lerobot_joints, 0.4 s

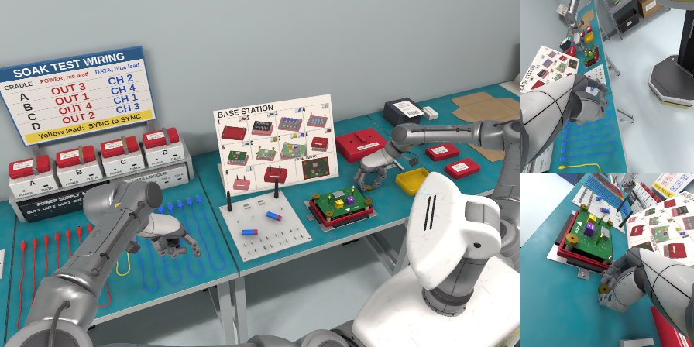R joints 68 86 -83 97 127 -42 -53, 602 -441 17, 0 -1 -100, 52 85 -1, 17, tips 15 32 134, 26 66 134, 7 64 135, -11 46 60. L joints 113 91 -101 117 134 -64 -49, 512 321 231, 0 14 -99, -6 99 14, 0, tips 27 -85 102, 31 -119 131, 6 -44 70, -11 -41 63. Torso joints 624. Base. Camera -113 455 998, 65 -40 -65, -54 -84 -1
{"right_j1.pos": 67.8, "right_j2.pos": 85.8, "right_j3.pos": -83.4, "right_j4.pos": 96.8, "right_j5.pos": 126.6, "right_j6.pos": -41.6, "right_j7.pos": -52.6, "right_grip.pos": 17, "right_thumb_x.pos": 15.4, "right_thumb_y.pos": 31.6, "right_thumb_z.pos": 134.3, "right_index_x.pos": 26.2, "right_index_y.pos": 66.0, "right_index_z.pos": 134.3, "right_middle_x.pos": 6.8, "right_middle_y.pos": 64.3, "right_middle_z.pos": 134.9, "right_ring_x.pos": -11.1, "right_ring_y.pos": 46.2, "right_ring_z.pos": 60.4, "left_j1.pos": 112.9, "left_j2.pos": 91.2, "left_j3.pos": -101.5, "left_j4.pos": 117.4, "left_j5.pos": 133.6, "left_j6.pos": -63.9, "left_j7.pos": -48.8, "left_grip.pos": 0, "left_thumb_x.pos": 27.2, "left_thumb_y.pos": -85.3, "left_thumb_z.pos": 102.3, "left_index_x.pos": 31.2, "left_index_y.pos": -118.8, "left_index_z.pos": 130.9, "left_middle_x.pos": 5.6, "left_middle_y.pos": -43.6, "left_middle_z.pos": 70.4, "left_ring_x.pos": -10.6, "left_ring_y.pos": -41.1, "left_ring_z.pos": 63.3, "t1.pos": 623.6, "forward.pos": 0.0, "left.pos": 0.0, "turn_left.pos": 0.0}

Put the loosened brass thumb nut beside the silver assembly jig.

{"right_j1.pos": 74.0, "right_j2.pos": 87.9, "right_j3.pos": -85.0, "right_j4.pos": 99.7, "right_j5.pos": 126.2, "right_j6.pos": -44.2, "right_j7.pos": -48.0, "right_grip.pos": 28, "right_thumb_x.pos": 14.4, "right_thumb_y.pos": 26.4, "right_thumb_z.pos": 133.6, "right_index_x.pos": 26.0, "right_index_y.pos": 72.8, "right_index_z.pos": 135.0, "right_middle_x.pos": 6.8, "right_middle_y.pos": 73.3, "right_middle_z.pos": 135.0, "right_ring_x.pos": -11.1, "right_ring_y.pos": 45.2, "right_ring_z.pos": 63.9, "left_j1.pos": 112.9, "left_j2.pos": 91.2, "left_j3.pos": -101.5, "left_j4.pos": 117.4, "left_j5.pos": 133.6, "left_j6.pos": -63.8, "left_j7.pos": -48.8, "left_grip.pos": 0, "left_thumb_x.pos": 27.3, "left_thumb_y.pos": -85.5, "left_thumb_z.pos": 102.6, "left_index_x.pos": 31.2, "left_index_y.pos": -119.0, "left_index_z.pos": 130.9, "left_middle_x.pos": 6.3, "left_middle_y.pos": -43.3, "left_middle_z.pos": 69.6, "left_ring_x.pos": -10.5, "left_ring_y.pos": -40.2, "left_ring_z.pos": 64.1, "t1.pos": 624.1, "forward.pos": 0.0, "left.pos": 0.0, "turn_left.pos": 0.0}
